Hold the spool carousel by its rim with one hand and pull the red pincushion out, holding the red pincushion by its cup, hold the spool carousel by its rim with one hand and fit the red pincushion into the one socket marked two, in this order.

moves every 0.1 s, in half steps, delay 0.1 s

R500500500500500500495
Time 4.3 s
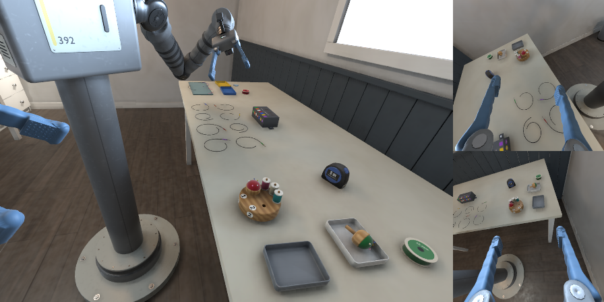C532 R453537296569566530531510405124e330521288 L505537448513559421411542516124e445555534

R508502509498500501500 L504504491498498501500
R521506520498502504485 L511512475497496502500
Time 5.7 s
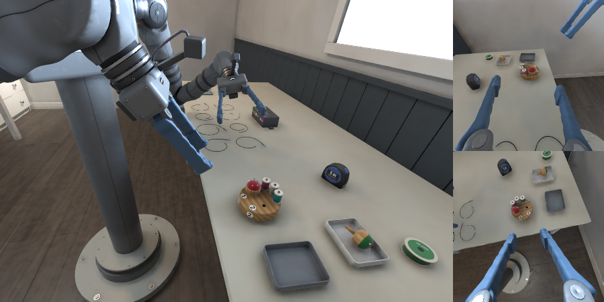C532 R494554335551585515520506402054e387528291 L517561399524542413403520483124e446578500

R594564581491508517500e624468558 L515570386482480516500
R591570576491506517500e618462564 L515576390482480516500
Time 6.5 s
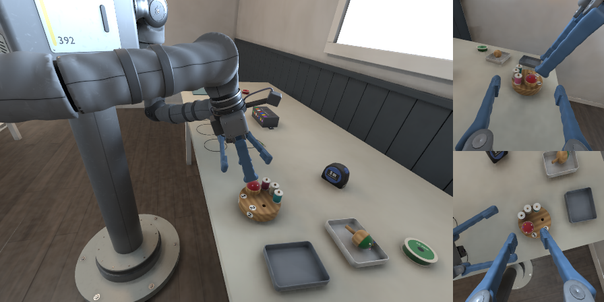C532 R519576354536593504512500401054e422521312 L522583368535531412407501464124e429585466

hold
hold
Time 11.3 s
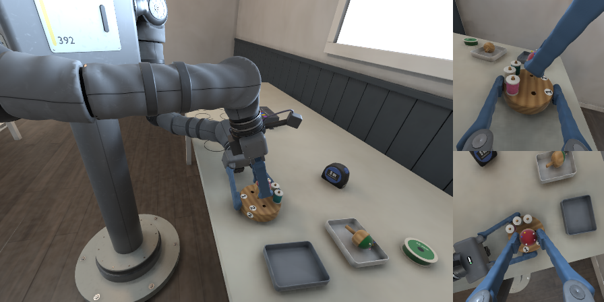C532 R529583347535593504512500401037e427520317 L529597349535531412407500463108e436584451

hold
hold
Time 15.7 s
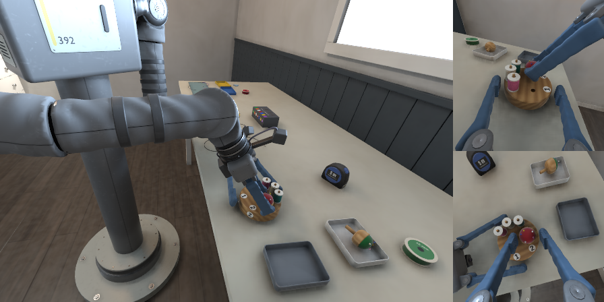C532 R529588343551586506512500401050e417530312 L528596353535531412407500463124e434584452

R455424495 L467450581
R454422493 L468440578
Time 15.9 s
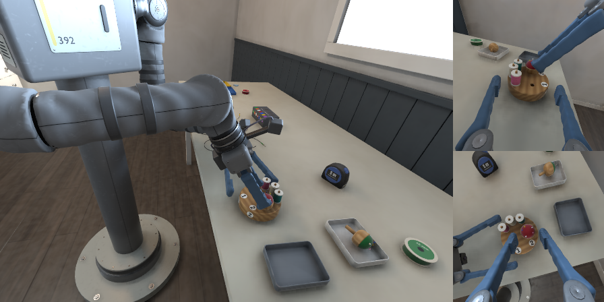C532 R526583343551586506512500401050e415528309 L525593359535531412407500463124e432585457

R459430494 L474442565e477502547
R467444496 L479450550
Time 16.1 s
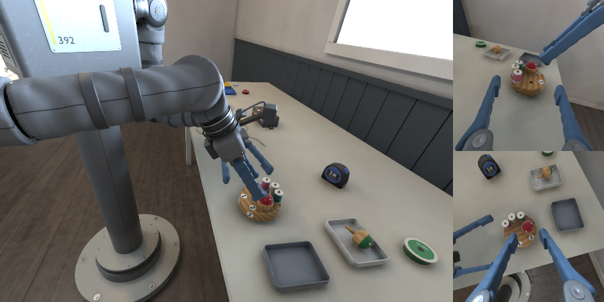C532 R522576342552585506512500401050e412526305 L523587366536531412407500463124e429585463

R478466499 L488468531
R490484499 L495484515
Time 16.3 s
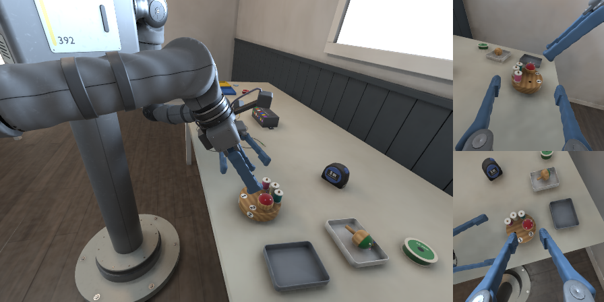C532 R519571342551586506512500401050e411523302 L521583370535531412407500463124e427585466

hold
hold
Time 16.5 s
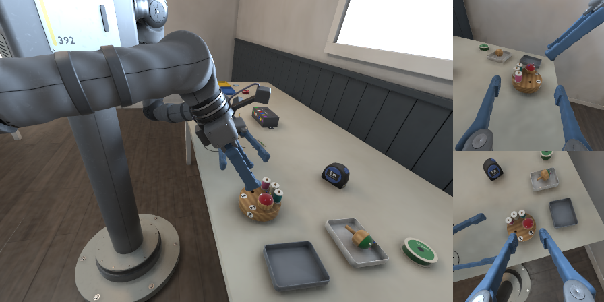C532 R518570342551586506512500401050e410522301 L521582371535531412407500463124e427585467

L500500500
R500500500
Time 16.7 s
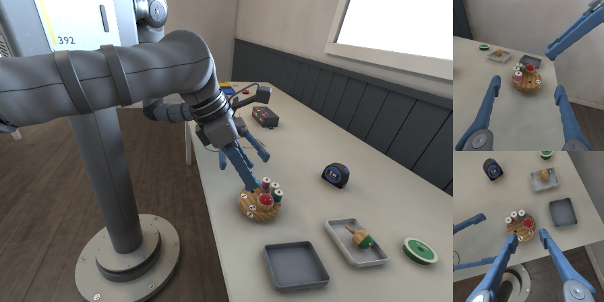C532 R518570342551586506512500401050e410522301 L520582371535531412407500463124e427585467

hold
hold
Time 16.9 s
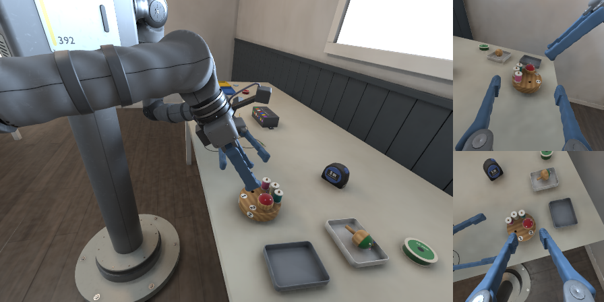C532 R518570342551586506512500401050e410522301 L520582371535531412407500463124e427585467

hold
hold
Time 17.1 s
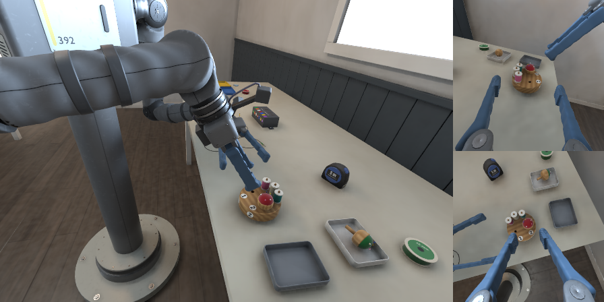C532 R518570342551586506512500401050e410522301 L521582371535531412407500463124e427585467

hold
hold
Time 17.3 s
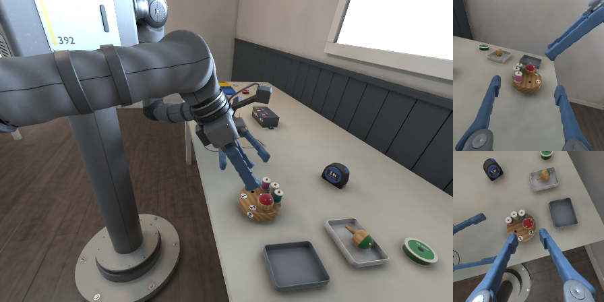C532 R518570342551586506512500401050e410522301 L521582371535531412407500463124e427585467

done
